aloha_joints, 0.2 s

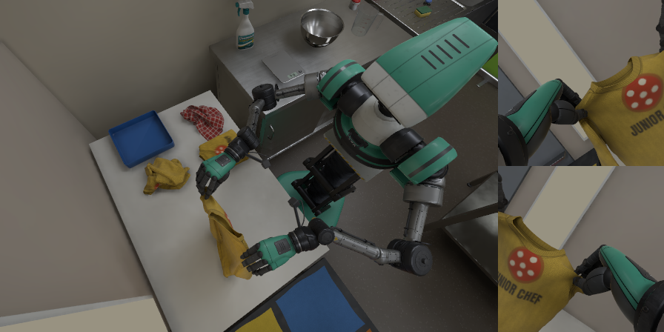R joints 66 36 -47 97 21 -46 45, 685 -100 1184, 68 22 -70, 69 14 71, 0, tips 17 36 124, 23 51 126, 3 49 126, -13 47 122, -28 49 109. L joints 72 42 -55 98 20 -47 51, 684 127 1183, 69 -14 -71, -69 14 -71, 0, tips 14 -41 125, 21 -51 126, 3 -51 126, -13 -47 122, -27 -49 109. Torso joints 292. Base. Camera 743 164 1916, -28 -34 -90, -83 55 5
[1.252, 0.731, -0.963, 1.719, 0.345, -0.814, 0.893, 0.00, 0.014, -0.041, 0.125, 0.021, -0.051, 0.126, 0.003, -0.051, 0.126, -0.013, -0.047, 0.122, -0.027, -0.049, 0.109, 1.152, 0.620, -0.821, 1.693, 0.359, -0.807, 0.784, 0.00, 0.017, 0.036, 0.124, 0.023, 0.051, 0.126, 0.003, 0.049, 0.126, -0.013, 0.047, 0.122, -0.028, 0.049, 0.109, 0.292, 0.000, 0.000, 0.000]

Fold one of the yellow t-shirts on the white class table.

[1.186, 0.785, -0.948, 1.824, 0.302, -0.837, 0.940, 0.01, 0.019, -0.076, 0.107, 0.019, -0.030, 0.116, 0.005, -0.041, 0.121, -0.013, -0.047, 0.122, -0.027, -0.049, 0.109, 1.089, 0.667, -0.818, 1.794, 0.314, -0.830, 0.838, 0.00, 0.019, 0.069, 0.108, 0.018, 0.030, 0.116, 0.005, 0.038, 0.121, -0.013, 0.048, 0.122, -0.028, 0.049, 0.109, 0.291, 0.000, 0.000, 0.000]
